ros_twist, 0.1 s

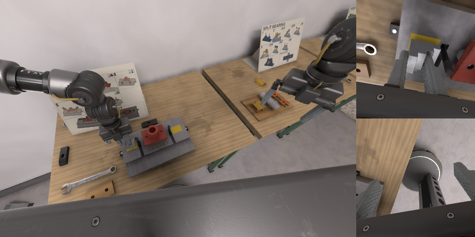R 334 -373 313, 0 0 -100, -64 -77 0, 110. L 382 201 99, -17 -5 -98, 29 -96 0, 24. Base. Camera 120 -8 640, 55 -6 -83, -12 -99 0

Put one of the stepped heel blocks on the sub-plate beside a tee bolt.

right_twist: {linear: {x: 0.000, y: 0.000, z: 0.000}, angular: {x: 0.00, y: 0.00, z: 0.00}}
right_gripper: {position: 0.110}
left_twist: {linear: {x: -0.002, y: -0.009, z: -0.029}, angular: {x: 0.00, y: 0.00, z: 0.00}}
left_gripper: {position: 0.000}
cmd_vel: {linear: {x: 0.000, y: 0.000}, angular: {z: 0.00}}
